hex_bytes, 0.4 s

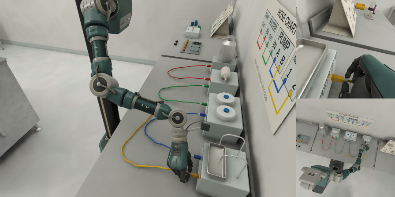R 145 648 325, 39 90 -19, -45 1 -89, 2, tips 17 34 105, 18 60 107, 7 44 69, -10 41 61, -22 40 56. Base. Camera 687, -1 64 77, 100 2 0

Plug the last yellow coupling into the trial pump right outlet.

7F47FA7F6800800800DFA8078017EF8088087FF8008068268018058137FA80080A7FD8017FD
